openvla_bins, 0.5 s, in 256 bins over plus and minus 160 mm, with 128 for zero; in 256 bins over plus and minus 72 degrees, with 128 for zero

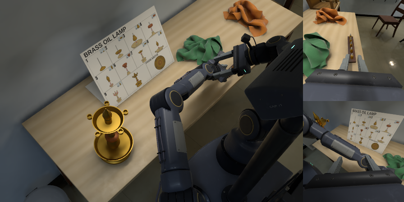R 249 -129 1176, -81 22 54, 14 -83 55, 71. L 358 -151 1455, 66 -16 74, 63 65 -42, 25. Base. Camera 1199, 0 -55 -84

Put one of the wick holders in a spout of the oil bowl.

128 128 128 128 128 128 164 143 127 157 128 129 128 58 128 128 128
